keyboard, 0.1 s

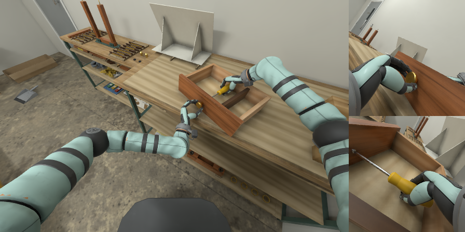R 252 425 468, -18 97 -13, -56 0 83, 0, tips 13 34 103, 17 44 104, 4 41 103. L 105 403 362, 81 0 59, 56 27 -78, 24, tips 13 -20 104, 20 -57 106, 5 -56 104. Base. Head 0 42. Camera 463, 0 80 60, 100 0 0

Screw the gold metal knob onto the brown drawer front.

R> thumb -1 0 0 L> i10 j7 x15 thumb 0 -2 -1 index 0 2 -1
